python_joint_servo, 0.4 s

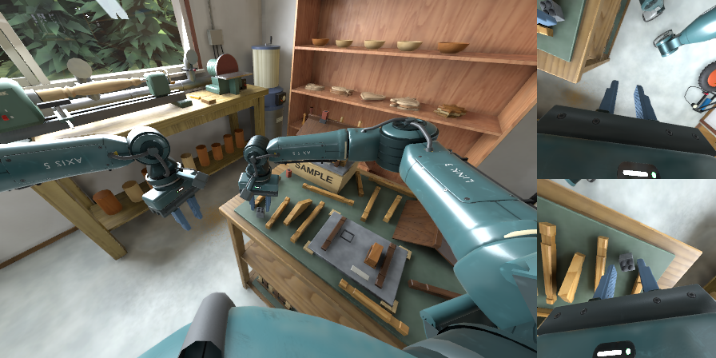R joints 89 25 -102 88 -90 78 -97, 492 -92 57, 0 0 -100, 34 94 0, 37. L joints 99 34 -103 101 -76 78 -69, 434 98 125, -10 -12 -99, -73 68 0, 29. Torso joints 361. Base. Camera 112 -21 498, 74 -19 -64, -25 -97 0
right.servo_j([1.558, 0.438, -1.778, 1.528, -1.573, 1.357, -1.699])
right.gripper.move(0.037)
left.servo_j([1.727, 0.589, -1.790, 1.760, -1.320, 1.356, -1.198])
left.gripper.move(0.029)
torso.move(0.361)
base.move(0.000, 0.000, 0.000)

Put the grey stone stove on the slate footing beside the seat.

right.servo_j([1.527, 0.427, -1.792, 1.507, -1.597, 1.330, -1.697])
